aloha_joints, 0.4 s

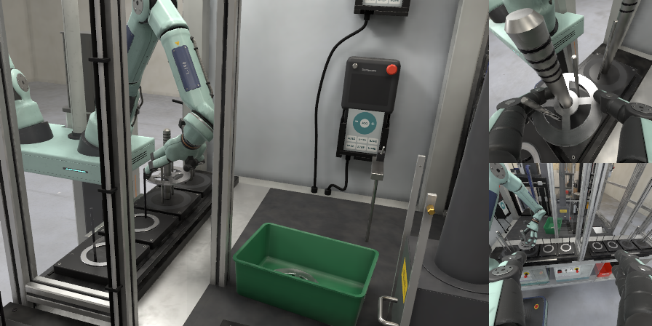R joints -17 4 -5 101 22 74 -17, 507 -17 492, 13 86 -49, 99 -16 -1, 152, tips 0 -92 177, 15 90 178, -15 90 178. L joints 27 20 -34 111 -35 97 -130, 198 481 126, -47 -55 -69, -71 70 -8, 82, tips 0 53 177, 15 -29 175, -15 -74 178. Torso joints 518. Camera 1321 1021 596, -91 -25 -34, -29 96 5
[0.463, 0.357, -0.588, 1.942, -0.604, 1.694, -2.270, 0.54, 0.000, 0.053, 0.177, 0.015, -0.029, 0.175, -0.015, -0.074, 0.178, -0.303, 0.076, -0.090, 1.761, 0.380, 1.299, -0.293, 1.00, 0.000, -0.092, 0.177, 0.015, 0.090, 0.178, -0.015, 0.090, 0.178, 0.518]

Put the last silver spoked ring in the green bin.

[0.397, 0.193, -0.583, 1.916, -0.754, 1.907, -2.296, 0.44, 0.000, 0.029, 0.174, 0.015, -0.027, 0.175, -0.015, -0.041, 0.179, -0.302, 0.074, -0.090, 1.762, 0.381, 1.299, -0.293, 1.00, 0.000, -0.092, 0.177, 0.015, 0.090, 0.178, -0.015, 0.090, 0.178, 0.518]
